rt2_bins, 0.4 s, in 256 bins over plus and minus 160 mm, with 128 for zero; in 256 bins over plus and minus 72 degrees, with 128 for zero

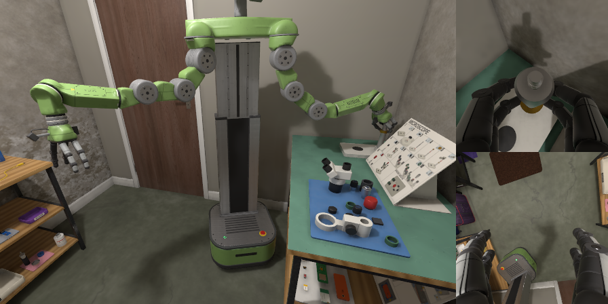R 432 -697 997, 15 2 -99, -58 -81 -10, 126, tips 18 -74 147, 18 74 147, -18 74 147, -18 -74 147. L 85 859 927, -18 65 -74, 96 27 0, 31, tips 18 24 146, 18 -24 147, -18 -25 147, -18 25 147. Base. Camera 1175 -187 1348, -90 9 -42, 11 99 -3

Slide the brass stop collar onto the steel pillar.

0 128 128 128 128 128 128 0 128 128 128 128 128 128 128 128 128 128 128 128 128 128 128 128 128 128 139 128 139 128 128 117 128 128 91 138 128 166 138 128 128 128
